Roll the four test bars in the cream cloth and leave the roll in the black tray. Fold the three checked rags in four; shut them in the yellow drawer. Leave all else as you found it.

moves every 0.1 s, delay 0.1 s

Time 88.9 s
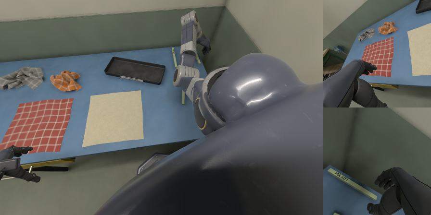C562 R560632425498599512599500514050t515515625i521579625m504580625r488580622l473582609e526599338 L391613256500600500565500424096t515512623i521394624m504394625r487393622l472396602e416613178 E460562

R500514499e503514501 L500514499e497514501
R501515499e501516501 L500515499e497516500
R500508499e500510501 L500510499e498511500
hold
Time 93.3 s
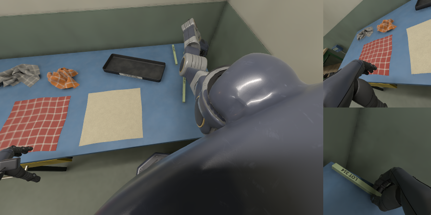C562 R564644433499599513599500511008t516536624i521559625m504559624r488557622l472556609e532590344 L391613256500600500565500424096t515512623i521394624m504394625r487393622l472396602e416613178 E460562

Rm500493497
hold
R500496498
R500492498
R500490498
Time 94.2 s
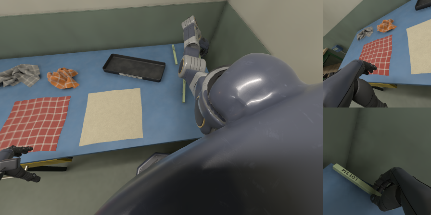C562 R564641432498599513599500511008t517536624i522559625m504558624r488557621l472556609e531591343 L391613256500600500565500424096t515512623i521394624m504394625r487393622l472396602e416613178 E460562

R497497488500497500500
R495497482501496500500
R492498476501496500500
R490498470500497500500
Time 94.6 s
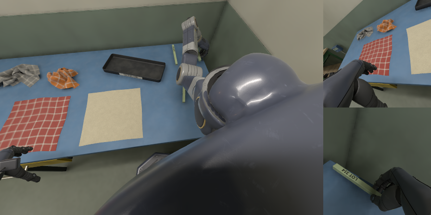C562 R562639427498599514599500515008t517536624i522559625m504558624r488557621l472556609e528599338 L391613256500600500565500424096t515512623i521394624m504394625r487393622l472396602e416613178 E460562

R489498466500497500500
R488498463500496500500
R488498463500496500500t500526489r500498499
R493499476
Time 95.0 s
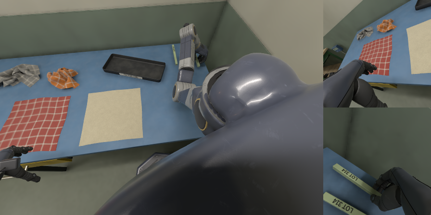C562 R557639413497599514598500520008t517536624i522559625m504558624r488557621l472556609e525613325 L391613256500600500565500424096t515512623i521394624m504394625r487393622l472396602e416613178 E460562

R498499492
hold
hold
hold
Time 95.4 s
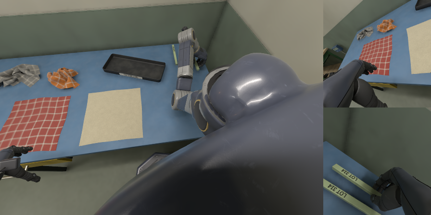C562 R555639407497599514598500522008t516536624i522559625m504558624r487557621l472556609e524616320 L391613256500600500565500424096t515512623i521394624m504394625r487393622l472396602e416613178 E460562

hold
hold
R501499499
hold
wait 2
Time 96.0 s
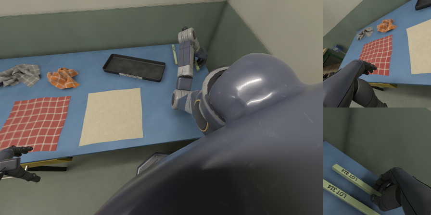C562 R555639407497599514598500522008t516536624i522559625m504558624r487557621l472556609e524616320 L391613256500600500565500424096t515512623i521394624m504394625r487393622l472396602e416613178 E460562

R501504499
R500509498t500525489i498483493
R500509498
R500507499
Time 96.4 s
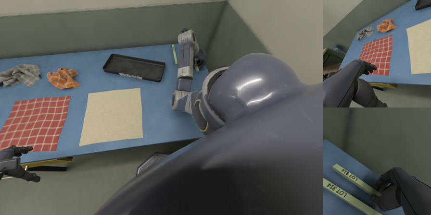C562 R555642407497599513598500522008t516536624i520559625m504558624r487557621l472556609e524617320 L391613256500600500565500424096t515512623i521394624m504394625r487393622l472396602e416613178 E460562

R501505499
R501503499t500519493i500487495m501495498r500499500
Rt500507498i500496499m500498499
Rt500499500i500501500m500501500r500501500l500501500
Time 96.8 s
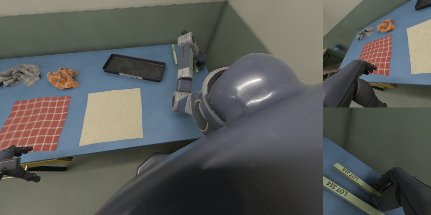C562 R555644407497599514598500522009t516536624i520560625m504559625r487557621l472556609e524617319 L391613256500600500565500424096t515512623i521394624m504394625r487393622l472396602e416613178 E460562

Rt500498500i500502500m500502500r500502500l500503500
Rt500497500i500503500m500503500r500504500l500504500
R500499499t500497500i500504500m500504500r500504500l500504500
Ri500503500m500502500l500503500
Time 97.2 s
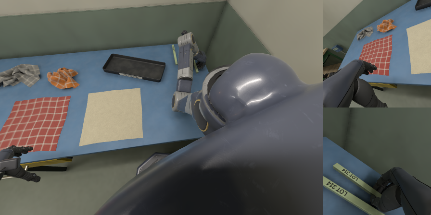C562 R555644407497599514598500522015t516532624i520563626m504561625r487560621l472560609e524617319 L391613256500600500565500424096t515512623i521394624m504394625r487393622l472396602e416613178 E460562

Rt500498500i500501500m500501500r500503500l500507500
Ri501500500m500501500
Rr500502500
hold
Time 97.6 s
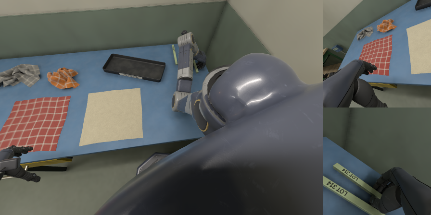C562 R555644407497599514598500522019t516530624i520565626m504563625r487564621l472566609e524617319 L391613256500600500565500424096t515512623i521394624m504394625r487393622l472396602e416613178 E460562

hold
R500495499t499498500i500501500m500502501r500502500l501502500
R500491499t499496500i500503500m500504501r500504500l501503500
R500490500
R500491500t500496500i500503500m500503500r500503500l500503500
